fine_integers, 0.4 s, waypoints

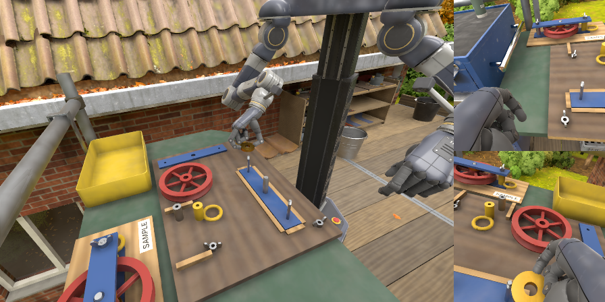R 441 -68 898, 23 34 -91, 82 -57 0, 25, tips 16 19 107, 16 75 107, 6 44 64, -9 41 57, -21 41 52. L 454 303 952, -2 -43 -90, -100 2 1, 36, tips 15 -12 112, 15 -82 113, 6 -44 74, -10 -40 66, -21 -39 60. Base. Camera 929 291 1266, -62 -58 -52, -66 75 -5
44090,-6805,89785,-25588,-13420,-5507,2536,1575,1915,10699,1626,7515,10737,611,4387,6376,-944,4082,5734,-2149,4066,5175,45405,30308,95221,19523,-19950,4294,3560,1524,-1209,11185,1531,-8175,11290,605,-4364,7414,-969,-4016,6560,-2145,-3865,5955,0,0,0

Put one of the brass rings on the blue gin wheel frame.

48665,697,90729,-26598,-11738,-5854,1064,1681,3394,10298,1821,6206,10293,611,4486,6307,-1007,4337,5572,-2146,4155,5094,45379,30281,95227,19528,-19949,4286,3580,1446,-1226,11210,1461,-8139,11294,607,-4363,7404,-971,-4020,6539,-2061,-3883,5999,-17,3,-1
